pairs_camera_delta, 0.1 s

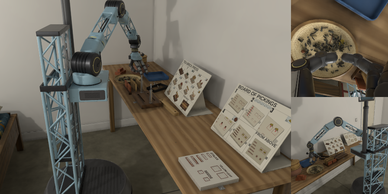R -88 -221 2280, 2 94 34, 63 25 -74, 7, tips 0 -16 158, 30 125 157, 0 14 160, -30 125 157. Base. Camera 1520, 1 -93 -38

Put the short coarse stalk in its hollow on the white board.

position x=-6 y=+6 z=+27 rotation rx=+0.5 ry=+0.5 rz=+0.1 grip=-1 thumb thumb_x=+0 thumb_y=+0 thumb_z=+0 index index_x=+0 index_y=+0 index_z=+0 middle middle_x=+0 middle_y=+0 middle_z=+0 ring ring_x=+0 ring_y=+0 ring_z=+0 | base forward=+0 left=+0 turn_left=+0.0
